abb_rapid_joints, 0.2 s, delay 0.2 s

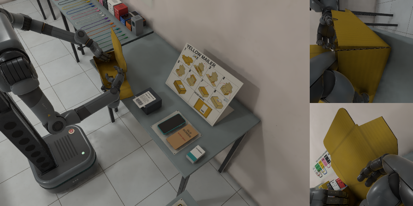R joints -1 20 -10 90 119 -47 -31, 516 -67 86, 1 99 -17, 95 5 32, 53, tips 20 14 123, 27 83 125, 6 84 124, -16 85 121. L joints 23 51 -53 82 -60 22 43, 580 133 32, 72 -12 -68, 17 99 1, 13, tips 16 -37 122, 25 -67 124, 6 -65 123, -14 -63 120. Torso joints 717. Base. Camera 138 -1083 1125, 35 50 -79, 83 -56 1
T_ROB_R: MoveAbsJ [-1.0,19.8,-9.8,89.6,118.5,-46.7,-30.7], vmax, fine, tool0;
T_ROB_R: g_MoveTo 52.9;
T_ROB_R: Set_thumb [20.5,14.2,123.2];
T_ROB_R: Set_index [26.9,83.2,124.8];
T_ROB_R: Set_middle [5.6,83.9,124.3];
T_ROB_R: Set_ring [-16.0,85.3,120.5];
T_ROB_L: MoveAbsJ [23.3,51.5,-52.6,82.0,-60.0,22.5,43.0], vmax, fine, tool0;
T_ROB_L: g_MoveTo 12.8;
T_ROB_L: Set_thumb [15.7,-37.0,121.6];
T_ROB_L: Set_index [25.4,-67.2,124.1];
T_ROB_L: Set_middle [5.6,-65.3,123.3];
T_ROB_L: Set_ring [-14.1,-63.3,120.2];
Set_torso [716.8];
Set_base [0.0,0.0,0.0];

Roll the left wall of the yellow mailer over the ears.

T_ROB_R: MoveAbsJ [-0.6,19.6,-10.0,88.2,118.5,-46.8,-30.4], vmax, fine, tool0;
T_ROB_R: g_MoveTo 56.2;
T_ROB_R: Set_thumb [16.9,10.6,123.1];
T_ROB_R: Set_index [26.8,83.4,124.8];
T_ROB_R: Set_middle [5.6,84.1,124.3];
T_ROB_R: Set_ring [-15.9,83.8,120.6];
T_ROB_L: MoveAbsJ [22.3,50.4,-51.1,80.9,-58.7,24.0,40.4], vmax, fine, tool0;
T_ROB_L: g_MoveTo 25.1;
T_ROB_L: Set_thumb [16.6,-28.4,123.3];
T_ROB_L: Set_index [25.5,-69.0,124.1];
T_ROB_L: Set_middle [5.6,-67.1,124.2];
T_ROB_L: Set_ring [-14.4,-67.2,121.2];
